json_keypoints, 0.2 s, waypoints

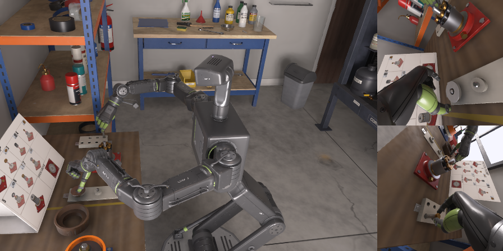R 518 -354 74, 38 -15 -91, 35 94 -1, 2, tips 15 35 124, 16 60 125, 6 44 66, -10 41 58, -21 40 53. L 606 29 66, 41 15 -90, -33 94 0, 47, tips 15 -5 125, 15 -89 126, 6 -44 75, -10 -40 66, -22 -39 60. Base. Camera 370 1039 992, -18 -82 -54, -98 17 6
{"right": {"points": [472.7, -335.3, 183.5, 514.2, -364.2, 74.1, 522.0, -343.3, 73.8], "thumb": [14.9, 34.5, 123.9], "index": [15.9, 60.1, 124.9], "middle": [6.4, 43.7, 66.0], "ring": [-9.8, 41.0, 58.5], "little": [-21.4, 40.2, 53.1]}, "left": {"points": [556.2, 10.9, 173.8, 595.0, 60.0, 66.1, 616.9, -2.8, 65.9], "thumb": [15.1, -4.7, 124.7], "index": [15.3, -88.8, 125.8], "middle": [6.1, -43.6, 74.6], "ring": [-9.9, -40.2, 66.4], "little": [-21.6, -39.2, 59.8]}, "base": [0.0, 0.0, 0.000]}

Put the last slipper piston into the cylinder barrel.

{"right": {"points": [472.4, -334.1, 216.4, 514.2, -362.0, 107.0, 521.2, -343.3, 106.7], "thumb": [16.4, 49.9, 118.9], "index": [18.0, 45.4, 119.4], "middle": [6.4, 43.7, 63.6], "ring": [-9.8, 41.6, 57.2], "little": [-21.2, 40.7, 52.0]}, "left": {"points": [556.2, 11.2, 173.8, 594.9, 60.2, 66.1, 616.9, -2.7, 66.0], "thumb": [15.2, -4.4, 124.7], "index": [15.3, -89.0, 125.8], "middle": [6.1, -43.6, 74.7], "ring": [-9.9, -40.2, 66.5], "little": [-21.1, -39.5, 59.4]}}
